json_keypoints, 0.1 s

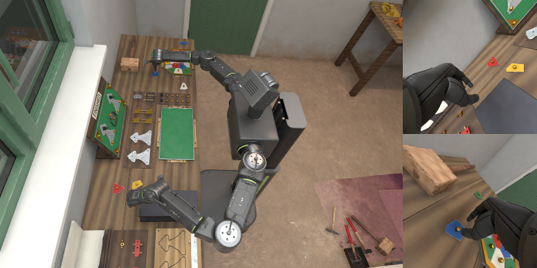R 524 -640 54, 0 0 -100, 19 -98 0, 10, tips 13 24 105, 12 55 105, 6 37 62, -8 33 55, -18 32 50. L 538 294 141, 0 0 -100, -98 18 0, 10, tips 13 -24 105, 13 -56 105, 5 -36 62, -8 -34 56, -18 -33 50. Base. Camera 406 711 1251, -11 -57 -81, -99 4 11
{"right": {"points": [524.1, -639.4, 173.9, 521.4, -625.4, 53.8, 527.1, -654.4, 53.9], "thumb": [12.5, 23.6, 104.9], "index": [12.5, 55.0, 105.4], "middle": [5.6, 36.5, 62.5], "ring": [-8.1, 33.5, 55.3], "little": [-17.6, 32.5, 50.2]}, "left": {"points": [538.7, 294.1, 261.1, 523.7, 297.0, 141.1, 553.1, 291.7, 141.0], "thumb": [13.0, -23.5, 104.6], "index": [12.7, -55.6, 105.4], "middle": [5.2, -36.4, 62.3], "ring": [-8.1, -33.5, 55.7], "little": [-18.3, -32.7, 50.3]}, "base": [0.0, 0.0, 0.000]}

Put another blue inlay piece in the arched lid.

{"right": {"points": [523.7, -640.2, 175.9, 521.1, -626.2, 55.8, 526.8, -655.1, 56.0], "thumb": [12.2, 22.9, 104.9], "index": [12.4, 54.8, 105.4], "middle": [5.6, 36.6, 62.7], "ring": [-8.1, 33.3, 55.3], "little": [-17.4, 32.5, 50.4]}, "left": {"points": [538.7, 294.1, 261.1, 523.6, 297.0, 141.2, 553.1, 291.7, 141.0], "thumb": [12.9, -23.7, 104.6], "index": [12.5, -55.4, 105.3], "middle": [5.1, -36.5, 62.5], "ring": [-8.1, -33.4, 55.7], "little": [-18.2, -32.7, 50.4]}}
